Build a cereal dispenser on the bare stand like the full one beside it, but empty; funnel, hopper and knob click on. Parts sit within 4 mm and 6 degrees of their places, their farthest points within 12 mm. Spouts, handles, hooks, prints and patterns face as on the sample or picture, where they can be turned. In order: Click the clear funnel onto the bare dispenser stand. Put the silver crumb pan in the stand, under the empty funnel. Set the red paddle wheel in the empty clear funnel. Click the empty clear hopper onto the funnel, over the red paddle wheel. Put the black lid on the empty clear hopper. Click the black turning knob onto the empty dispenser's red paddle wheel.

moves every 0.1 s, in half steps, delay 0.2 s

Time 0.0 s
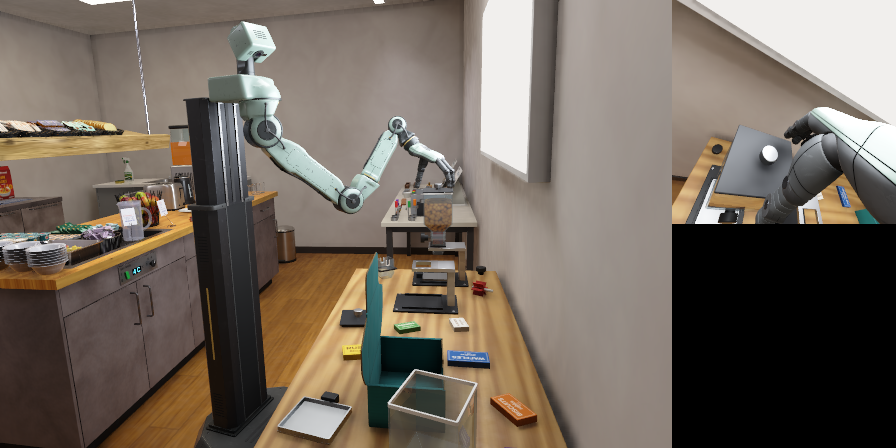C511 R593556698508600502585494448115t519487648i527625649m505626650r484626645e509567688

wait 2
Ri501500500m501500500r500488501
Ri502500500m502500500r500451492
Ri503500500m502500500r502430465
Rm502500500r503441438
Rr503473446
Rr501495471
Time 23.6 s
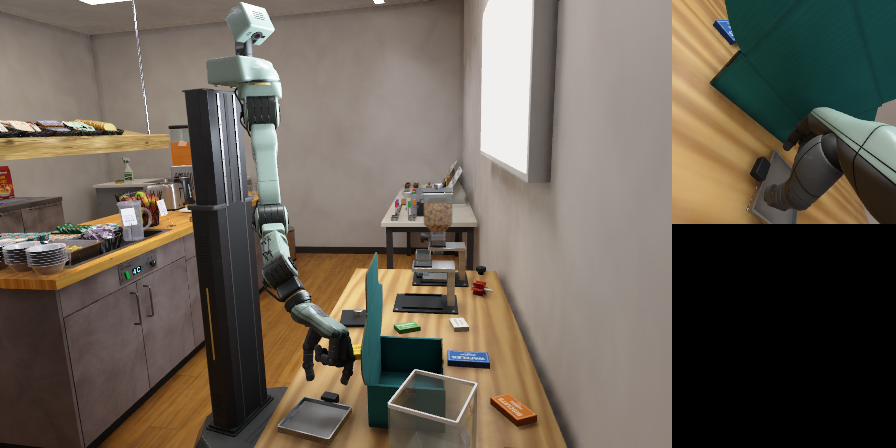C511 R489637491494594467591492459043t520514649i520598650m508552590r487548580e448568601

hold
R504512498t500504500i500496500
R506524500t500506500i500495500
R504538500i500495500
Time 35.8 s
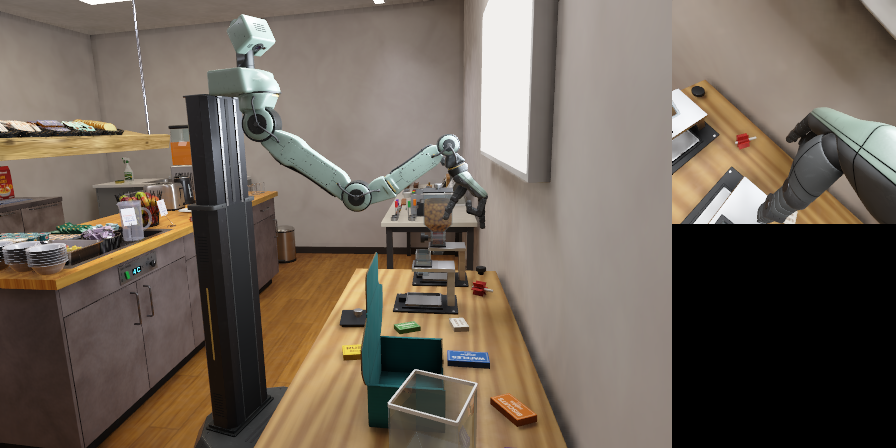C511 R607582638474597500596526490074t519493649i519620650m508552589r487548579e517558647

R500540500e500540500
R500540500e500540500
R500534500e502538499
R500522500e504530500
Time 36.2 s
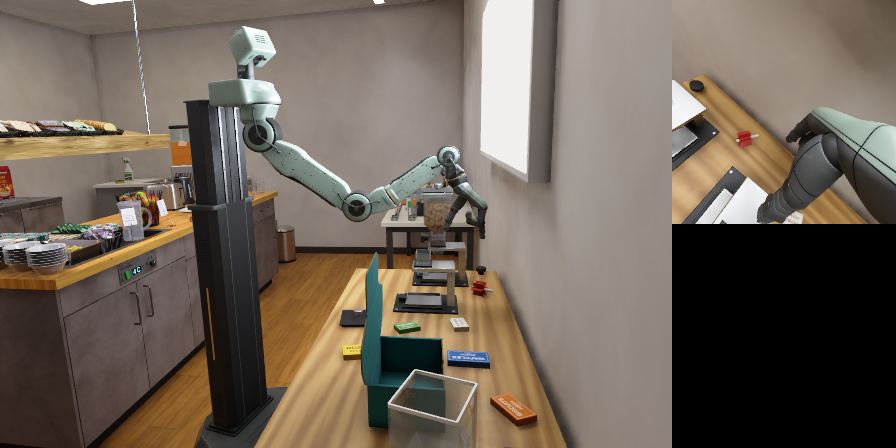C511 R607592638474597500596526490074t519493649i519620650m508552589r487548579e517569647

Re504514500
hold
hold
hold
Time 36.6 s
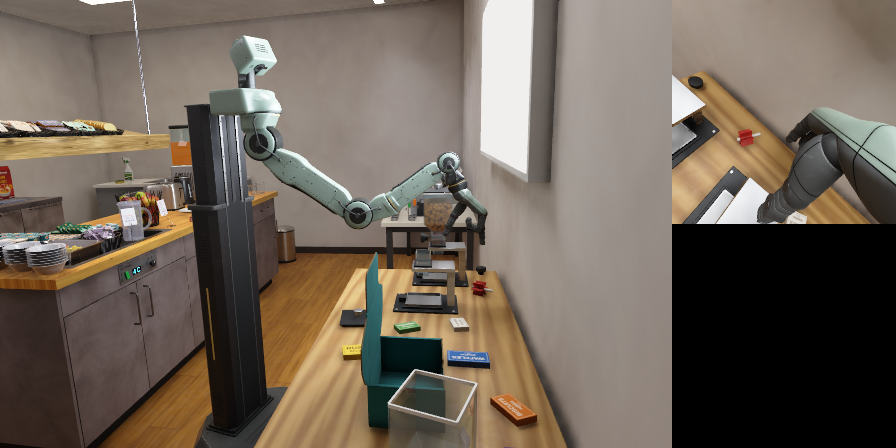C511 R607595638474597500596526490074t519493649i519620650m508552589r487548579e518573647

hold
R502506506501506497500
R506514510500512496500
R512526513502520495500
R518534512506528493500
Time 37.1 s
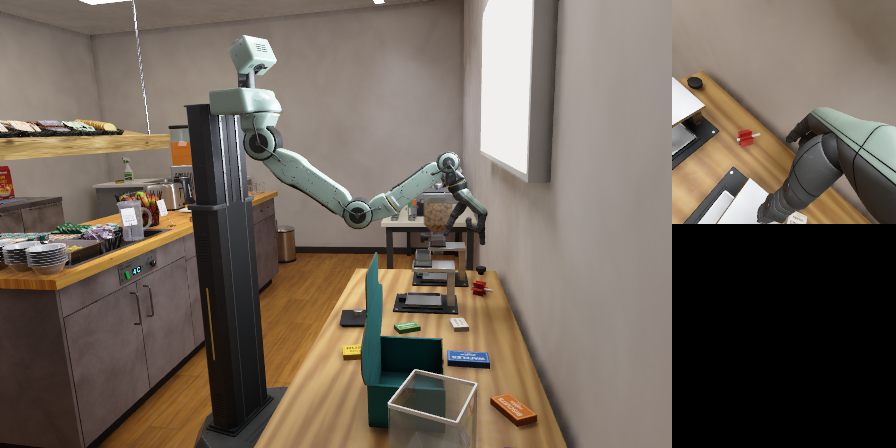C511 R607596639475597501596525488074t519493649i519620650m508552589r487548579e517573647

R522542513508532493500
R523546514508534493500
R520548518508534493500
R518550518506534493500
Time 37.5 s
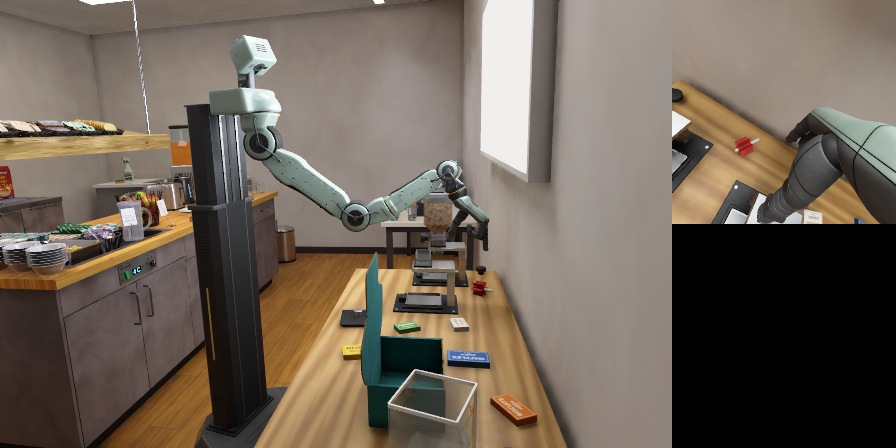C511 R612604642481598511592522468074t519493649i519620650m508552589r487548579e515576650

R517558510503534492500
R522562502500534489500
R532564504493530483500
R540562518489526479500
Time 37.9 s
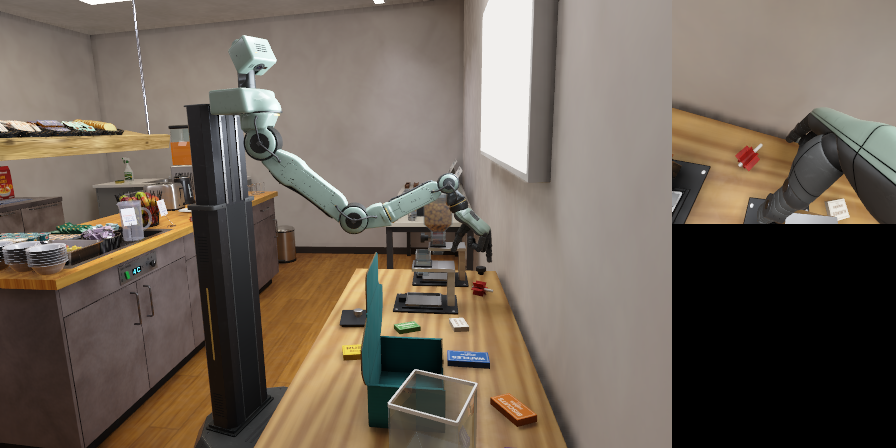C511 R616614646488598518583520448074t519493649i519620650m508552589r487548579e513579653

R540556535487520479500
R536546541489514483500
R522536528493508488500
R506526509
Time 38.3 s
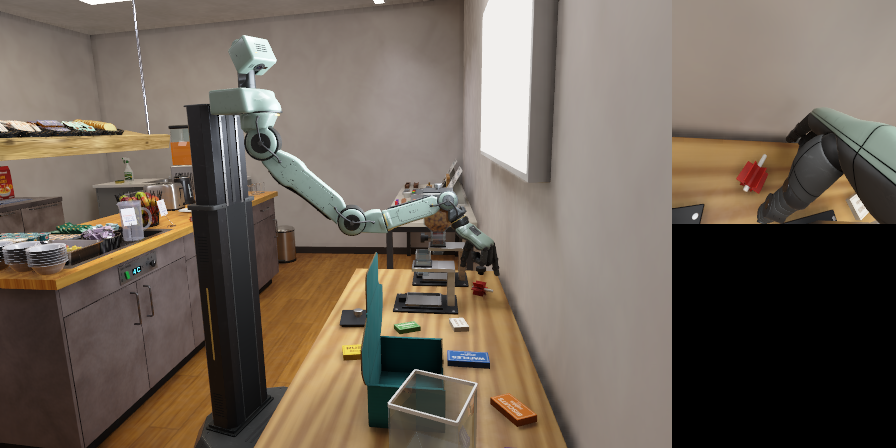C511 R624628649504599514573506432074t519493649i519620650m508552589r487548579e512581659

R500514500
hold
hold
R500500500
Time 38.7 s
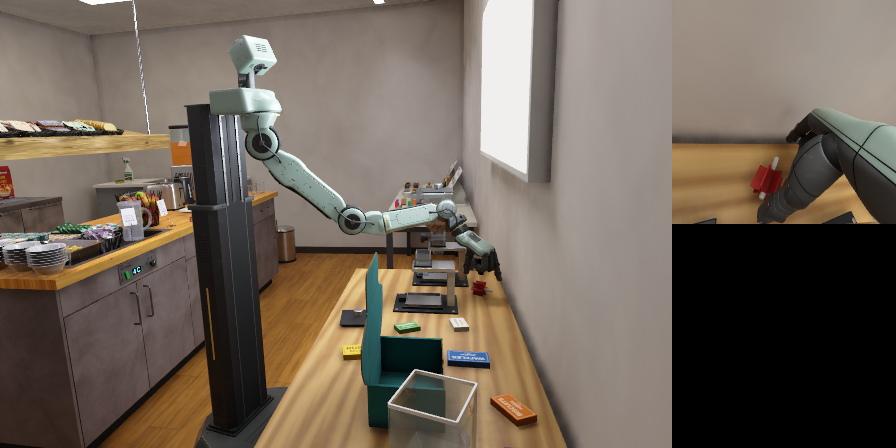C511 R627634652510599510570500429074t519493649i519620650m508552589r487548579e511581662

hold
hold
hold
hold
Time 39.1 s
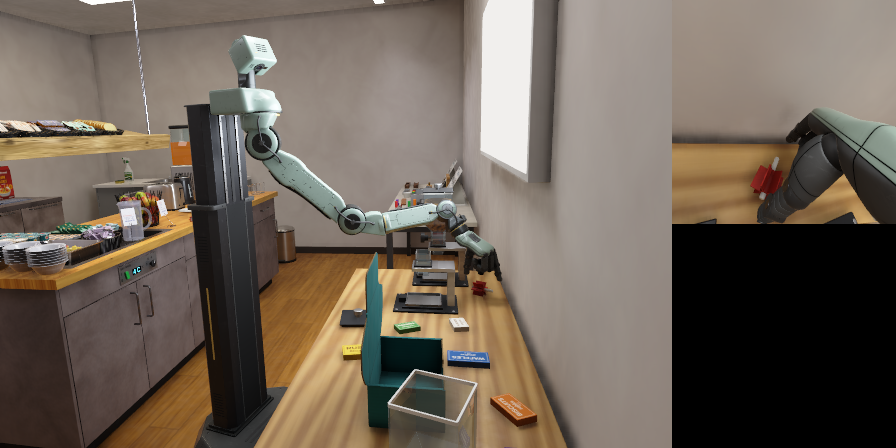C511 R627634652510599510570500429074t519493649i519620650m508552589r487548579e511581661

R500512500t500502500
R500526500t500505500i500497500
R500540500t500505500
R500548500498500501500t500505500i500497500
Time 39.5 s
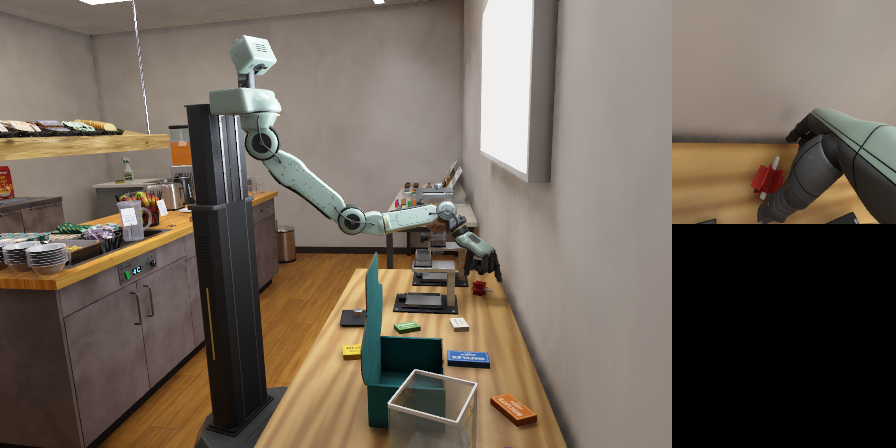C511 R627637652510599510570500429071t519495649i519618650m508552589r487548579e511581661

R498544501t500505500i500497500
R500532500500500500500t500505500i500496500
R499516498t500505500
Rt500505500i500497500
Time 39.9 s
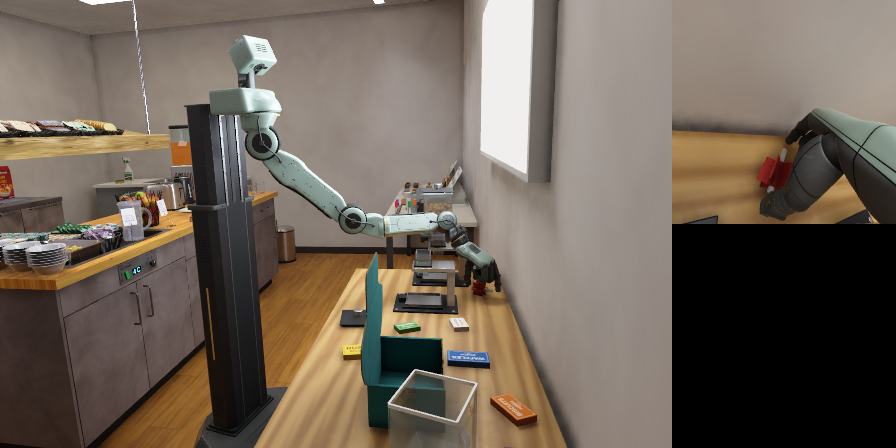C511 R627645653509599509570500429063t519501649i520614650m508552589r487548579e512580662

Rt500505500i500497500
Rt500504500i500497500
Rt500504500i500497500
Rt500504500i500497500
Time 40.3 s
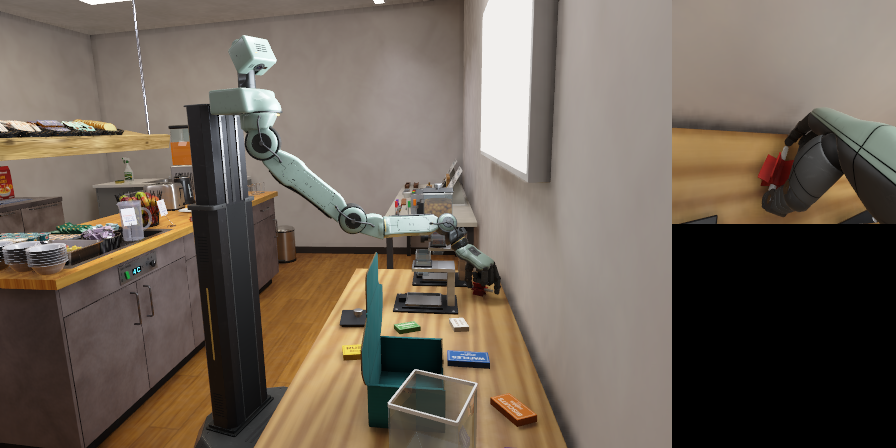C511 R627646652509599510570500429054t519508649i520609650m508552589r487548579e512580662

Rt500504500i500497500
Rt500504500i500497500
Rt500502500i500498500
Rt500508500i500492500m500500497r500500498
Rt501514499i501486500m500500496r500500496
Rt501515499i501486500
R500498500t501517499i501484500m500500496r500500496
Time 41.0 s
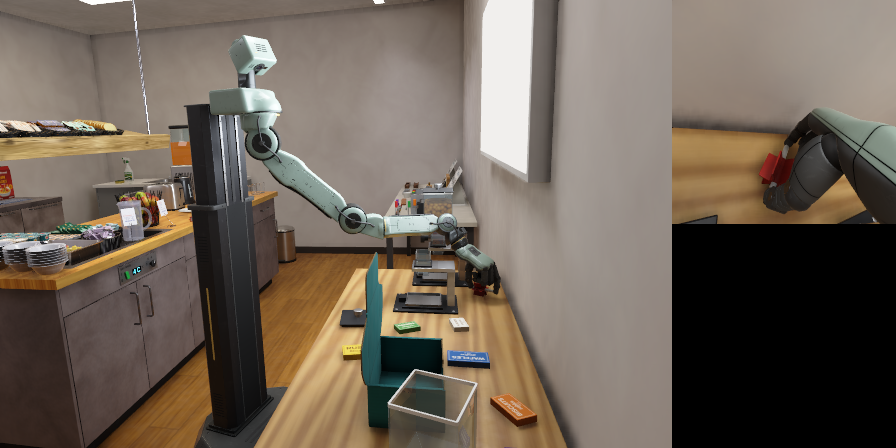C511 R627646652509599510570500429049t519511649i519606650m508553588r487548578e512580662

R500486500m500500496r500500497
R499470498500498500500m500500496r500500497
R494446491503492501500m500500496r500501497
R486426482507486501500
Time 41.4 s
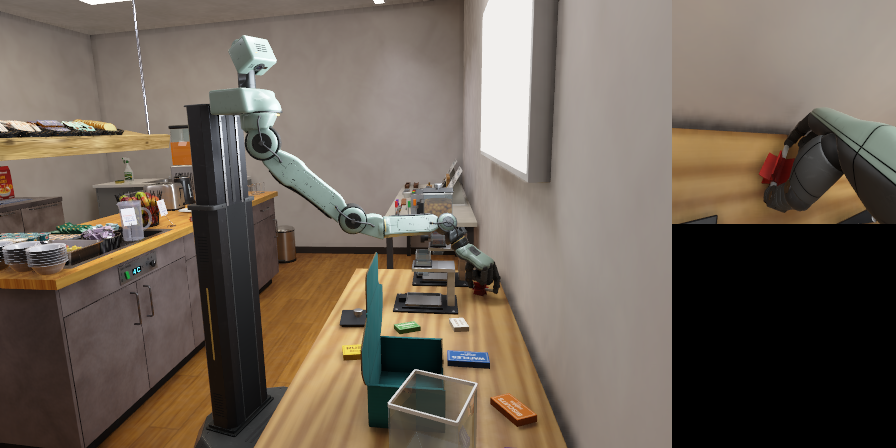C511 R627645652509599510570500429048t520512649i519606650m508553583r487548574e512580662

R479410474509480501500m500500496r500501497
R474402467511474500500
R469398467511470500500m500501497r500501497
R466402469513468499500
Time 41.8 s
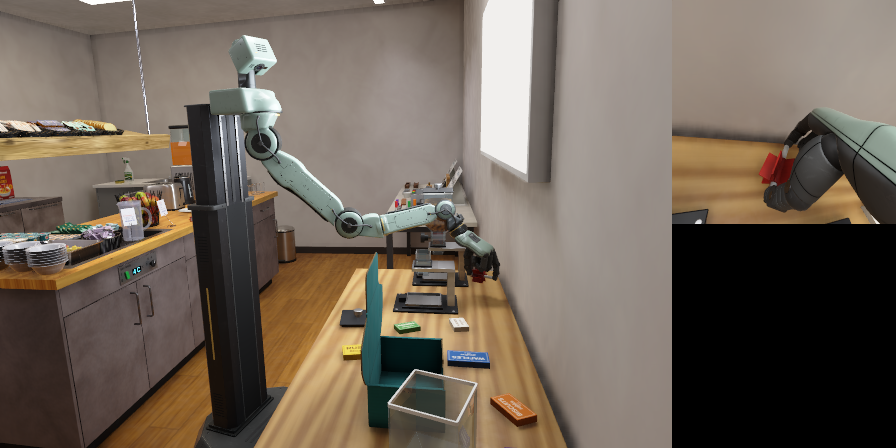C511 R624628648508598515579503438048t520512649i519606650m508553578r487550570e508585656

R462404475513466499500
R456410483512464497500r500501499
R451422492511462495500
R447434502509462494500
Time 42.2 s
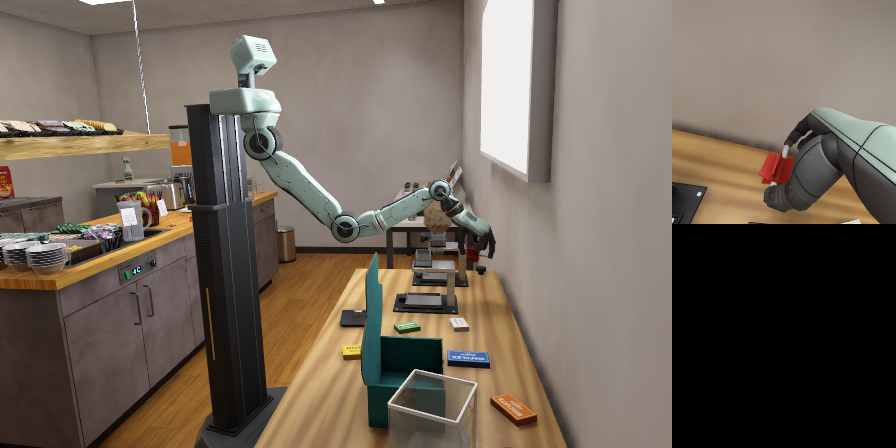C511 R616606643504597525591506459048t520512649i519606650m508554576r487550568e506585647

R442448513508462493500
R437462521506462493500
R435478531506464493500
R433488538505464491500
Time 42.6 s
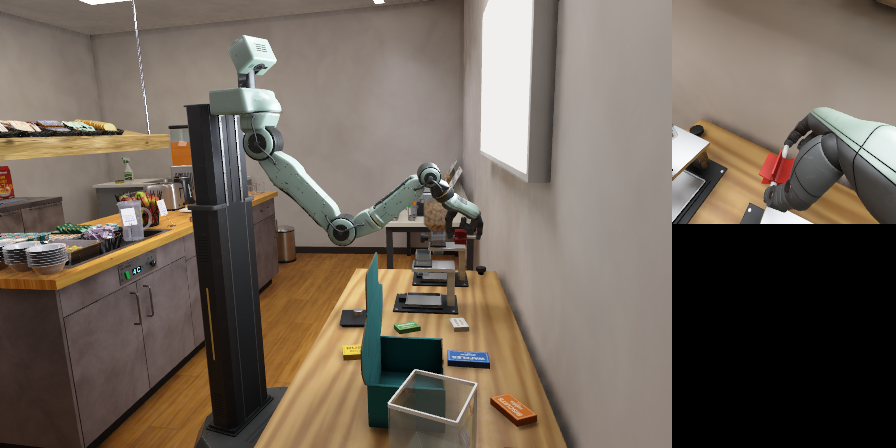C511 R606594644503595531599503483048t520512649i519606650m508554576r487551567e503587643

R428498546503462490500
R427504549500464489500
R427512553498464490500
R425516559498462490500
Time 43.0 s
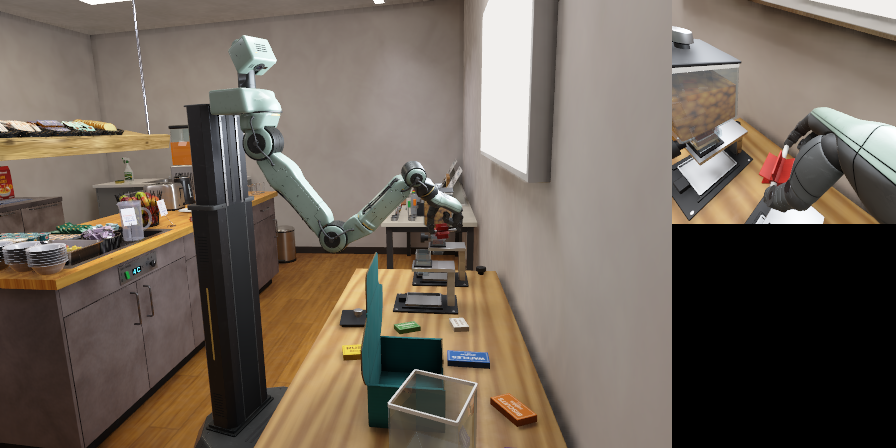C511 R591591652501594533599495510048t520512649i519606650m508554576r487551567e495593643

R425520561495464489500
R428522562495464489500
R427522564495464489500
R429522563494464490500
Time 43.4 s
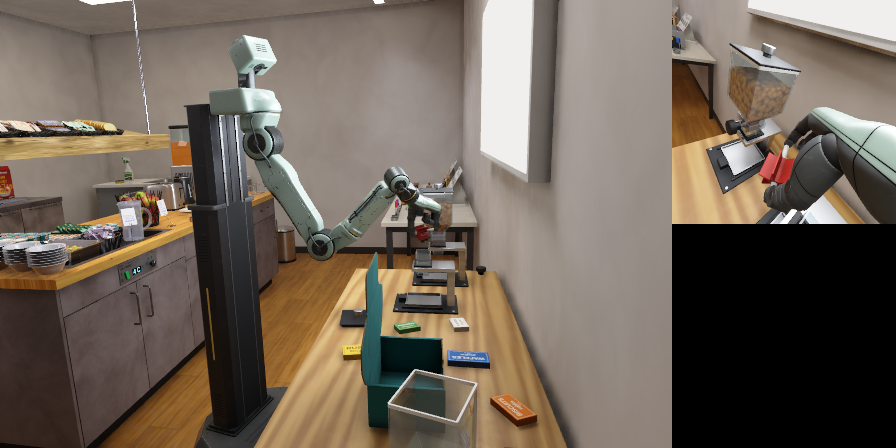C511 R572594665502596529591486539048t520512649i519606650m508554576r487551567e481602648

R430522563493464488500
R433520564491464489500
R434520566492464490500
R436520565492464490500
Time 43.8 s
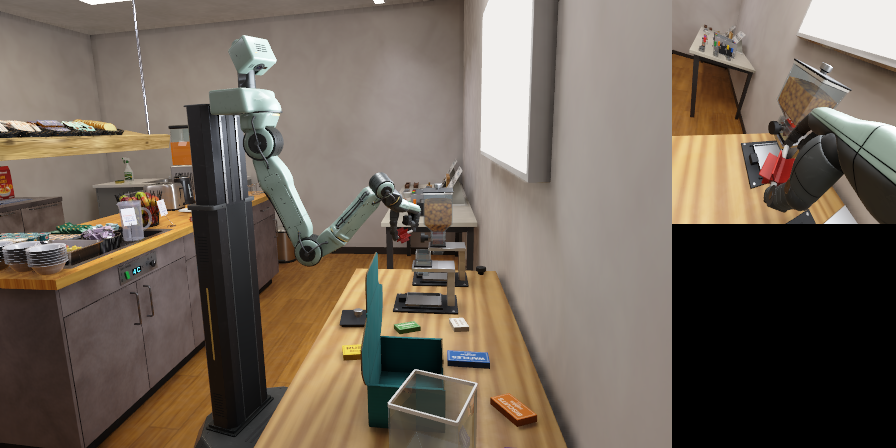C511 R557599679504597524575481563048t520512649i519606650m508554576r487551567e470607653

R436518565491466489500
R436518567491466489500
R439518568492464490500
R442518569492464490500
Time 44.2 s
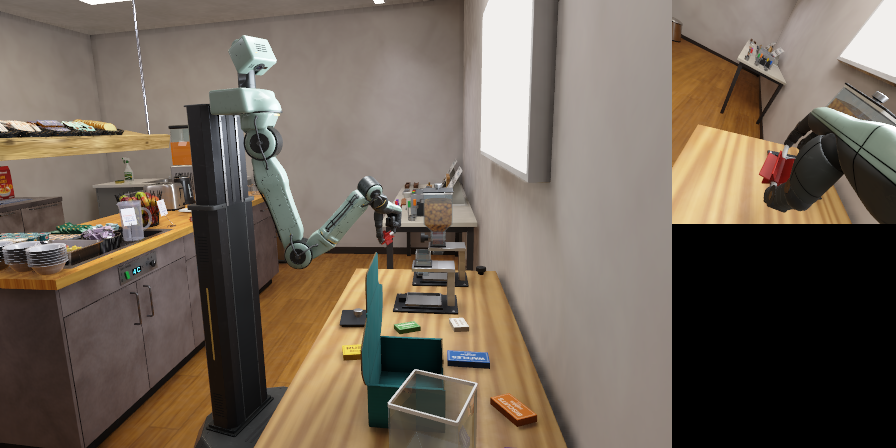C511 R544603691507598519557481580048t520512649i519606650m508554576r487551567e462609657

R443518573492466490500
R441518573492466490500
R440516576493464492500
R441518578493464492500t500516499i502483500
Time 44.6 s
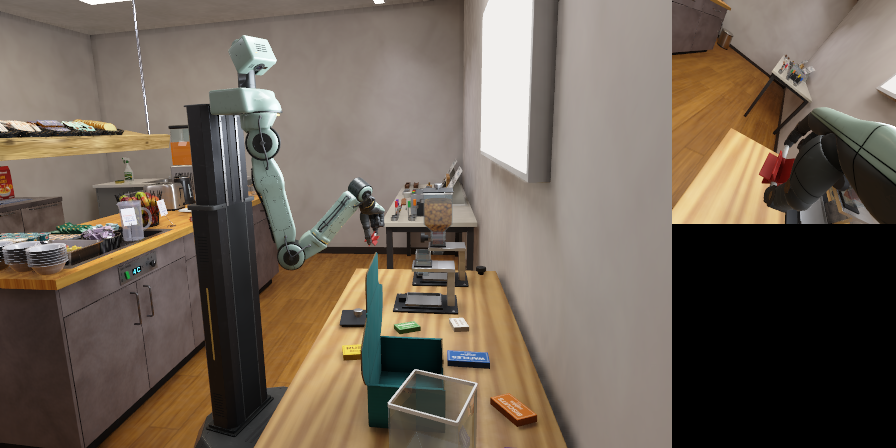C511 R531607706511598514533483593048t520512649i519606650m508554576r487551567e455611660

R442518580493464492500
R442518580493464492500
R442516580494464491500
R442516580494464491500
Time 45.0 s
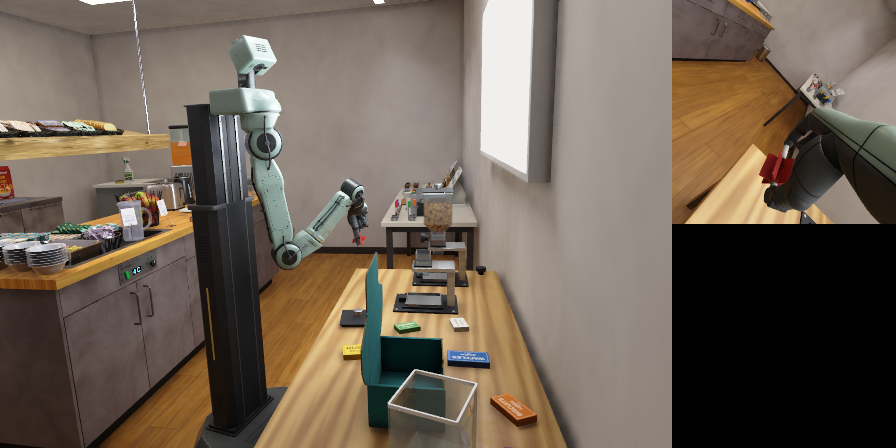C511 R518611722515598510506489599048t519512649i520606650m508554576r487551567e451611663

R440516580495464493500
R440516580495464493500
R439514579495464493500
R437512579498464494500
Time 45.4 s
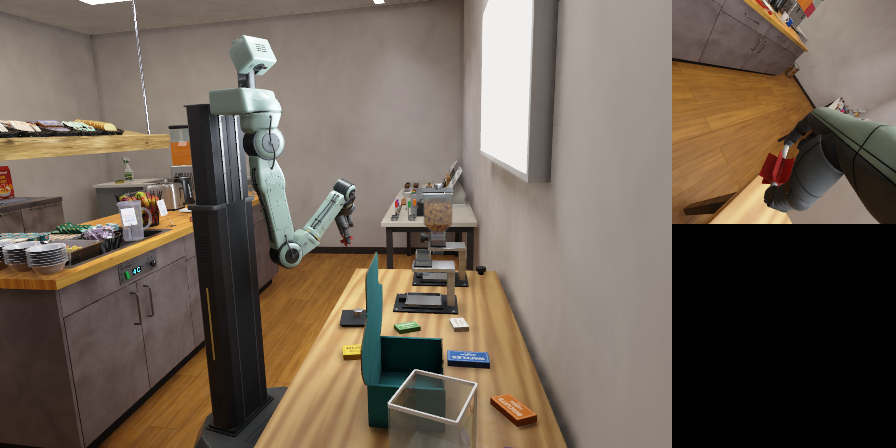C511 R503615742519598509475496597048t519512649i520606650m508554576r487551567e450611668

R436510578498462494500
R436508576498462496500
R437508573498464496500
R436506571498464496500
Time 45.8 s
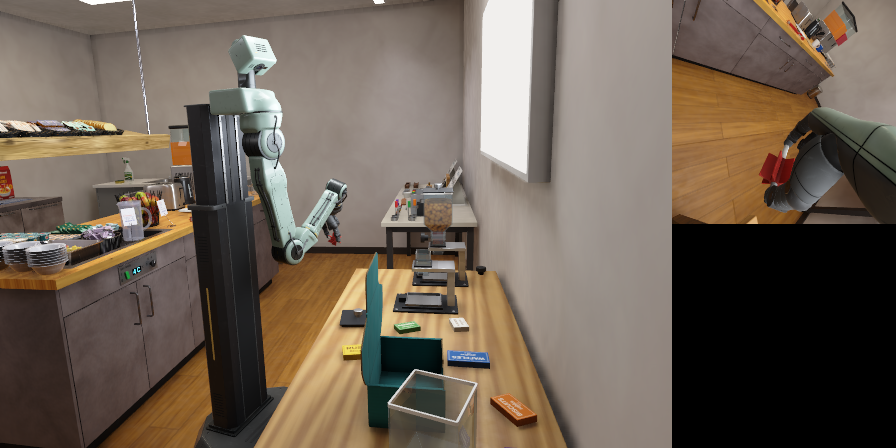C511 R491617757522597510452501588048t519512649i520606650m508554576r487551567e452610674

R441504567498466496500
R448502558499470498500
R463502541500478500500
R477500524500486500500
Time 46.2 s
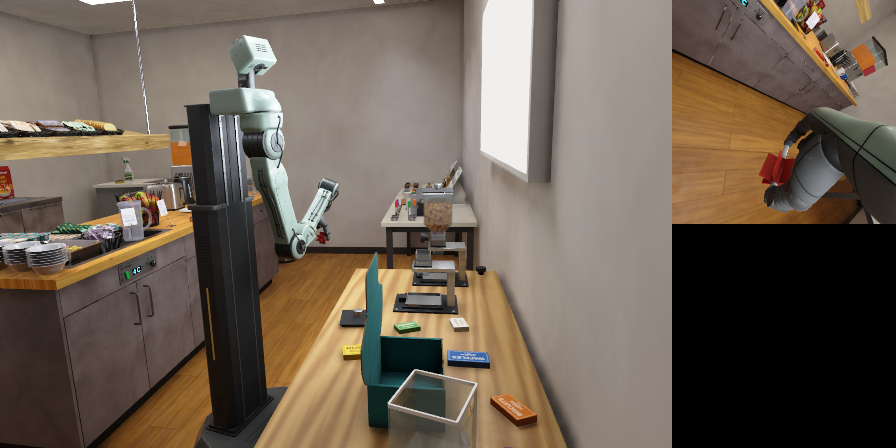C511 R476619774522597514428506569048t519512649i520606650m508554576r487551567e453607686

R489498511
R497498503501498502500t502516499i500484500
hold
hold
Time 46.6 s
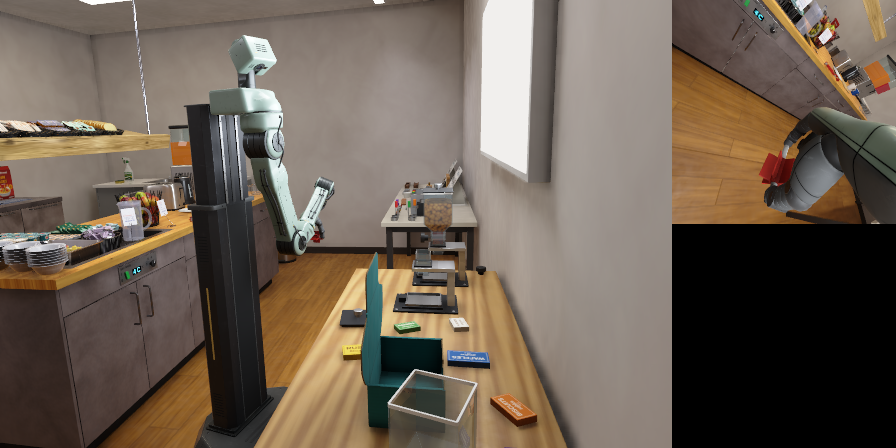C511 R471619778521597516422506563048t519512649i520606650m508554576r487551567e454606689

B500500499
B500500496
B500500491
R500500500 B500500485
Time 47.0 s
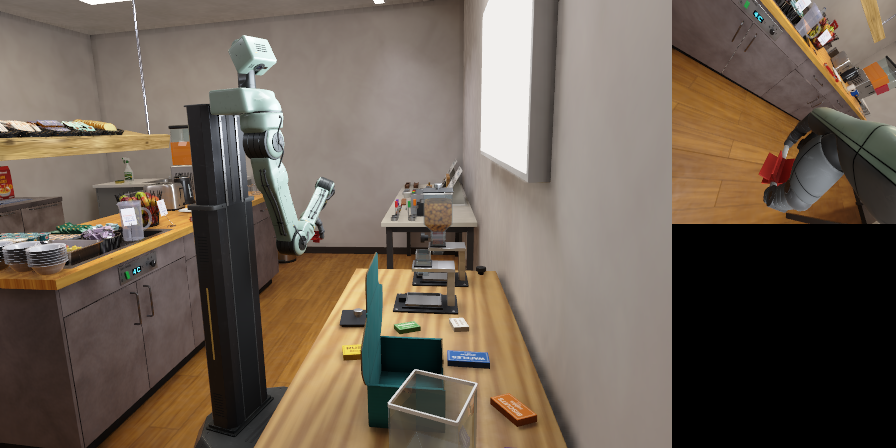C511 R472619778520597516422506562048t520512649i519606650m508554576r487551567e454606689

B500500480
B500500476
B500500472
B500500467
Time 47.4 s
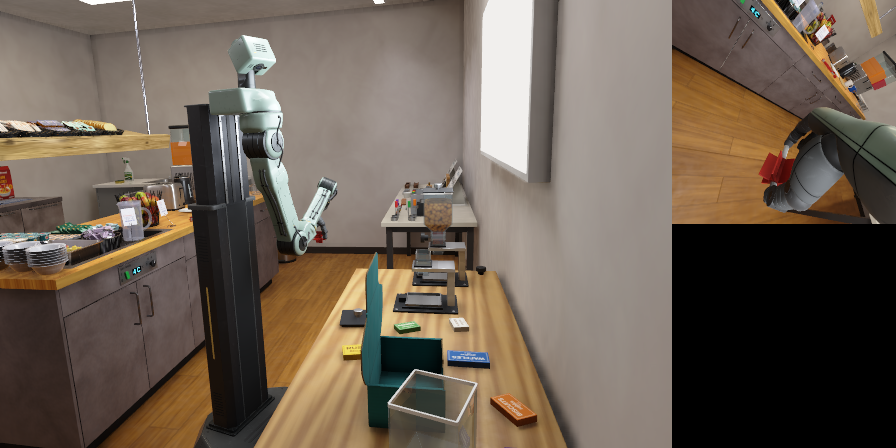C511 R476619776521597515425506566048t520512649i519606650m508554576r487551567e454606688

R502500499 B500500463
B500500459
B500500455
B500500451
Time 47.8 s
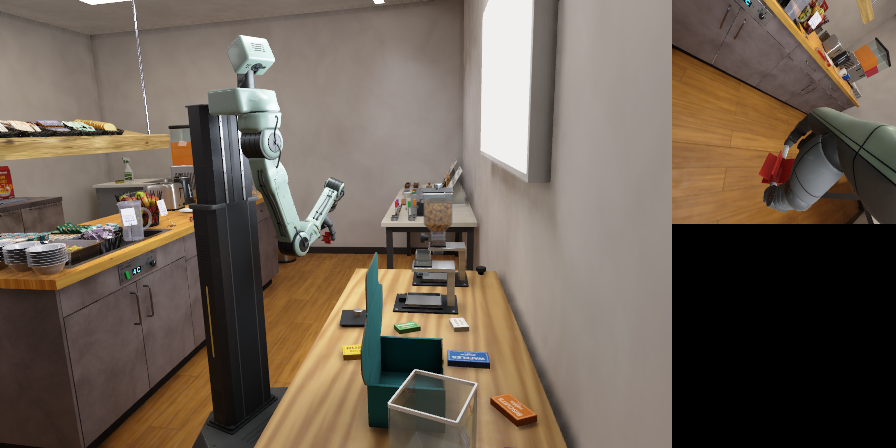C511 R486619770522597513431506573048t520512649i519606650m508554576r487551567e456606684

B500500448
B500500445
B500500442
B500500439
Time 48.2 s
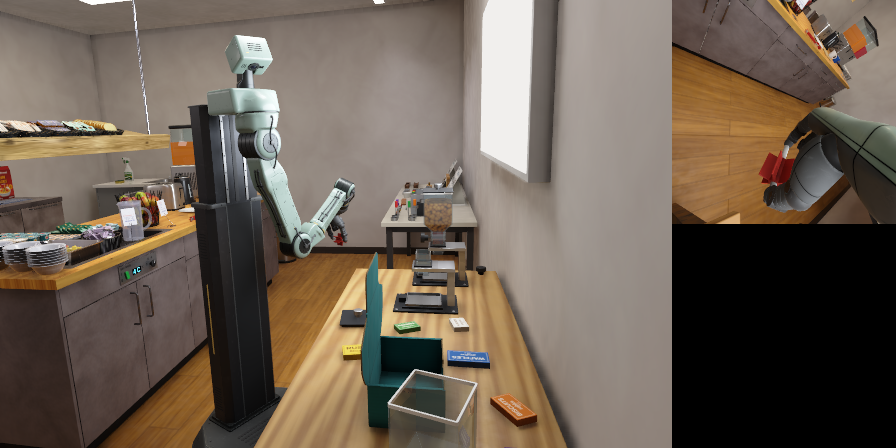C511 R501619759524597510443506582048t520512649i519606650m508554576r487551567e459606679

R499498498 B500500437
B500500435
B500500433
B500500432
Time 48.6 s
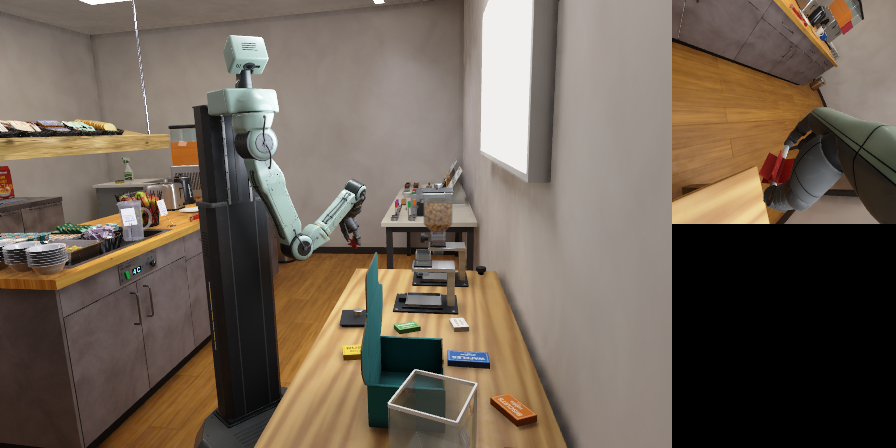C511 R517619743525597505459506591048t520512649i519606650m508554576r487551567e460606671

B500500431
Rt500516499 B500500430
R500500500 B500500430
B500500430
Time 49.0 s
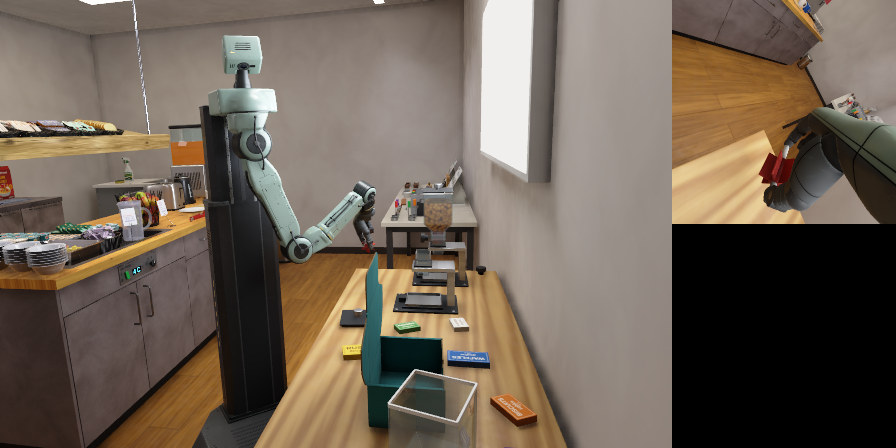C511 R532619718526597499481506598048t520512649i519606650m508554576r487551567e460606661

B500500430
B500500431
B500500432
B500500433
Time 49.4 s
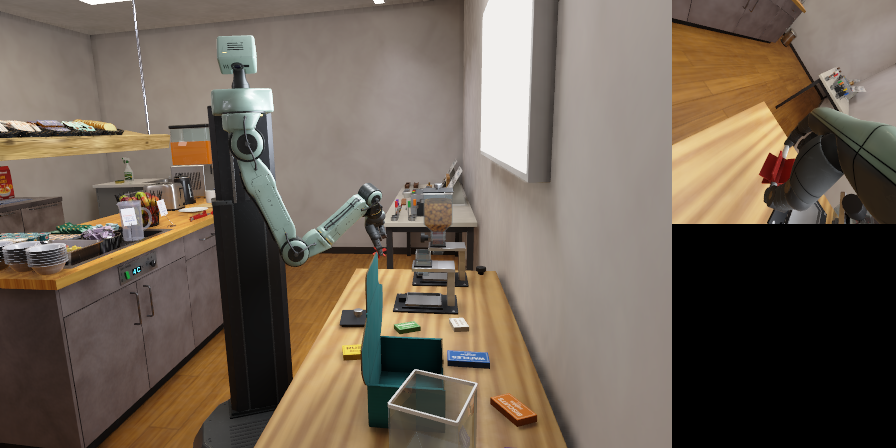C511 R540619692525597494503506600048t519512649i519606650m508554576r487551567e458606652

B500500434
B500500437
B500500440
B500500442
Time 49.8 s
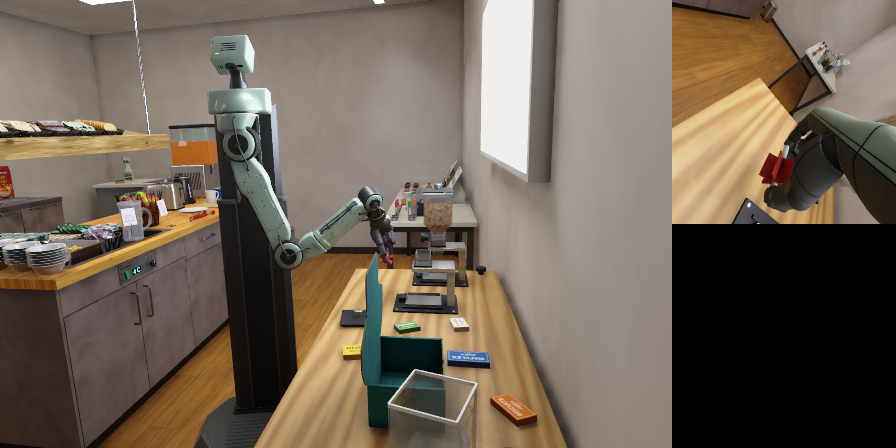C511 R543619667523597489523506597048t519512649i519606650m508554576r487551567e454606645

B500500444
B500500447
B500500451
B500500455
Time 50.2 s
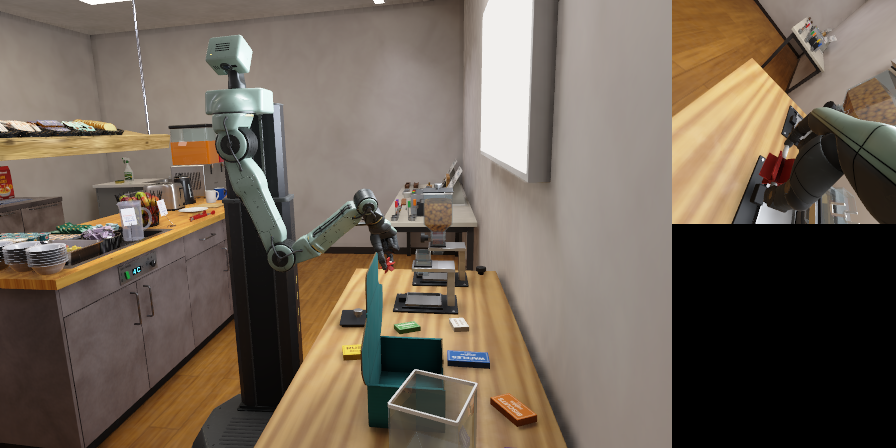C511 R541619648521597485538506592048t519512649i519606650m508554576r487551567e451606641

B500500458
B500500462
B500500467
B500500472
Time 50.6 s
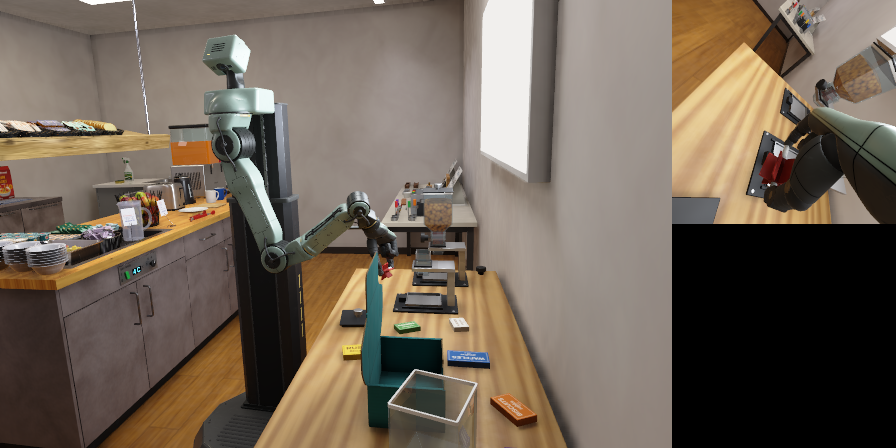C511 R537619629519597482552506585048t519512649i519606650m508554576r487551567e446606636

R501500502 B500500476
B500500480
B500500485
B500500489
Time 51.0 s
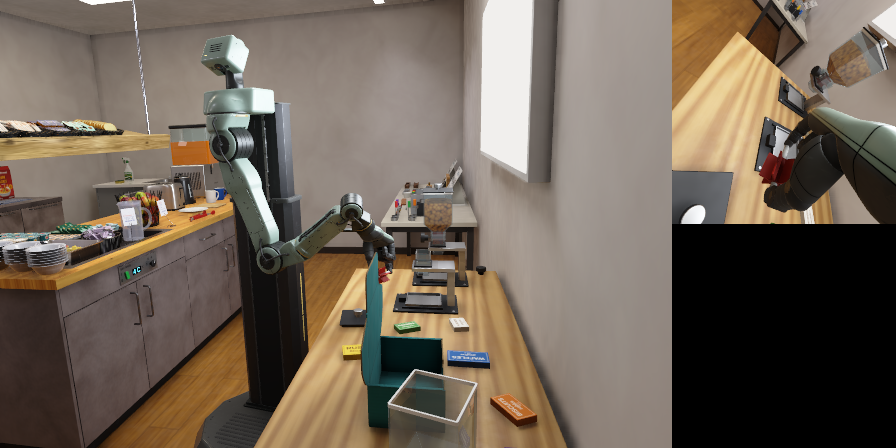C511 R534619621517597481558506581048t519512649i519606650m508554576r487551567e444606634

hold
B501500500
B506500506
B512500512
